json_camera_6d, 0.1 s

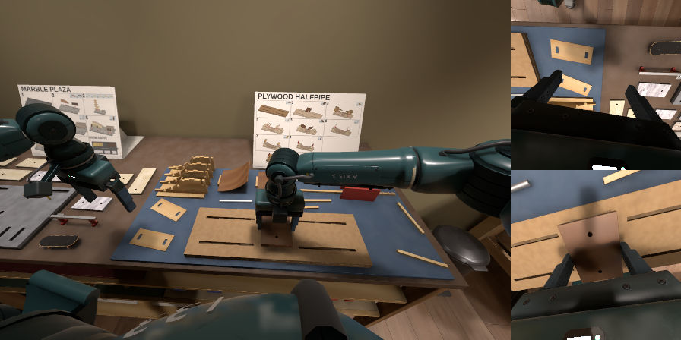R 57 151 510, 0 75 66, 100 3 -4, 79. L -360 77 462, 0 75 66, -97 -16 19, 110. Base. Head 15 41. Camera 1377, 0 -75 -66
{"right": {"position": [0.057, 0.151, 0.510], "rotation": [0.047, -0.658, 0.752, 0.999, 0.029, -0.037], "gripper": 0.079}, "left": {"position": [-0.360, 0.077, 0.462], "rotation": [-0.253, 0.642, -0.724, -0.967, -0.165, 0.193], "gripper": 0.110}, "base": [0.000, 0.000, 0.000], "head": [0.255, 0.724]}

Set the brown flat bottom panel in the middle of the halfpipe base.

{"right": {"position": [0.057, 0.156, 0.511], "rotation": [0.056, -0.664, 0.746, 0.998, 0.038, -0.041], "gripper": 0.073}, "left": {"position": [-0.360, 0.077, 0.462], "rotation": [-0.253, 0.642, -0.724, -0.967, -0.164, 0.193], "gripper": 0.110}, "base": [0.000, 0.000, 0.000], "head": [0.255, 0.724]}
